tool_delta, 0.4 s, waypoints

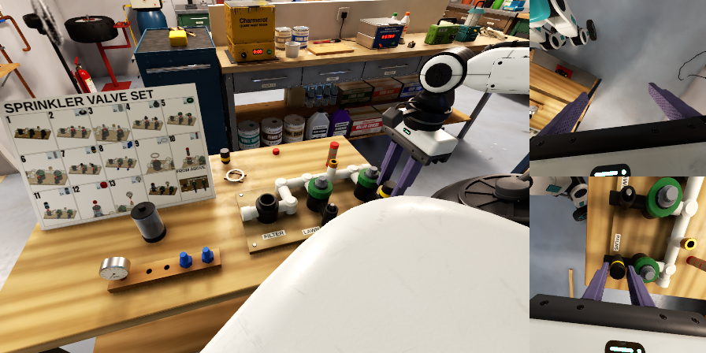R 289 386 393, 0 100 0, -25 0 97, 39. L -494 149 -244, 0 100 0, -64 0 -77, 128. Base. Head -50 42. Camera 487, 0 67 74, 100 0 0

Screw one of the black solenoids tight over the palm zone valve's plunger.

R500499500500500395500 L500500500 B500500500 E501500
